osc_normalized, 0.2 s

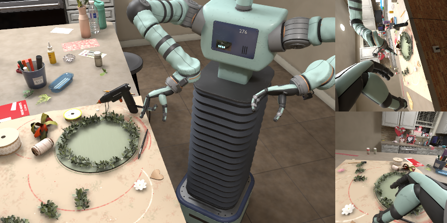R 546 -104 176, 60 16 -79, 27 -96 1, 46, tips 13 -2 104, 13 77 107, 5 36 62. L 439 239 252, 76 -10 -64, -3 98 -19, 56, tips 12 -5 105, 18 -73 105, 4 -73 105. Camera 1257 348 823, -70 -39 -60, -49 87 1

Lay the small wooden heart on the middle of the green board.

[0.026, 0.166, -0.071, 0.007, -0.023, -0.075, -0.15, 0.000, 0.000, 0.000, 0.000, 0.000, 0.000, 0.000, 0.000, 0.000, 0.022, 0.198, 0.008, 0.004, -0.006, 0.089, -0.40, 0.000, 0.000, 0.000, 0.000, 0.000, 0.000, 0.000, 0.000, 0.000]
